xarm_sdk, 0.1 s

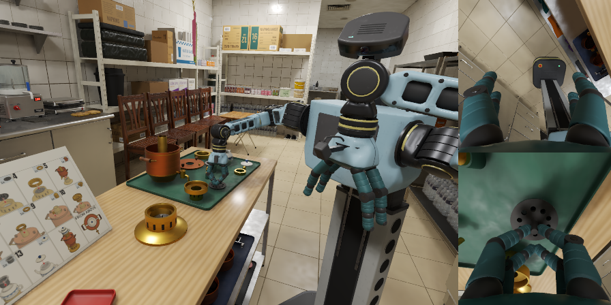R 289 -451 43, 12 13 -98, -75 66 0, 6, tips 19 -11 130, 19 11 131, -19 5 130, -19 -5 130. L 361 195 284, 0 0 -100, 0 -100 0, 112, tips 19 66 131, 19 -66 131, -19 -66 131, -19 66 131. Base. Camera 765 452 510, -48 -82 -31, -87 49 5
right.set_servo_cartesian([288.7, -451.3, 43.3, -179.8, 10.0, -131.3])
right.set_gripper_position(42)
right.move_thumb(18.6, -11.1, 130.4)
right.move_index(18.6, 10.7, 130.8)
right.move_middle(-18.6, 5.4, 130.0)
right.move_ring(-18.6, -4.9, 130.2)
left.set_servo_cartesian([361.5, 194.8, 284.4, -180.0, 0.2, 0.0])
left.set_gripper_position(850)
left.move_thumb(18.6, 66.1, 131.0)
left.move_index(18.6, -66.1, 131.1)
left.move_middle(-18.6, -66.1, 131.1)
left.move_ring(-18.6, 66.1, 131.0)
base.move(0.0, 0.0, 0.0)

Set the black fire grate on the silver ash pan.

right.set_servo_cartesian([299.1, -444.0, 86.6, -179.8, 10.0, -131.3])
right.set_gripper_position(0)
right.move_thumb(18.6, 4.7, 123.1)
right.move_index(18.6, -14.1, 118.1)
right.move_middle(-18.6, -15.4, 117.3)
right.move_ring(-18.6, 15.6, 117.7)
left.set_servo_cartesian([361.1, 195.1, 284.5, -180.0, 0.1, 0.1])
